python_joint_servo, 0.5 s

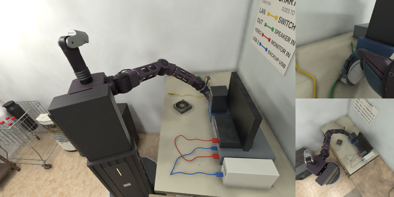R joints 77 52 136 61 9 20 -44, 93 -752 880, 4 -60 -80, -100 -8 1, 1, tips 15 29 90, 15 50 91, 5 36 62, -8 34 55, -18 33 50. Torso joints 709. Base. Camera -642 -239 1632, 79 -4 -62, -19 -97 -18
arm.servo_j([1.349, 0.899, 2.370, 1.066, 0.152, 0.356, -0.765])
arm.gripper.move(0.001)
arm.move_thumb(0.015, 0.029, 0.090)
arm.move_index(0.015, 0.050, 0.091)
arm.move_middle(0.005, 0.036, 0.062)
arm.move_ring(-0.008, 0.034, 0.055)
arm.move_little(-0.018, 0.033, 0.050)
torso.move(0.709)
base.move(0.000, 0.000, 0.000)

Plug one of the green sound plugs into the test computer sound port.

arm.servo_j([1.420, 0.679, 2.295, 1.210, 0.242, 0.621, -0.555])
arm.gripper.move(0.002)
arm.move_thumb(0.014, 0.029, 0.090)
arm.move_ring(-0.008, 0.034, 0.056)
arm.move_little(-0.017, 0.033, 0.050)
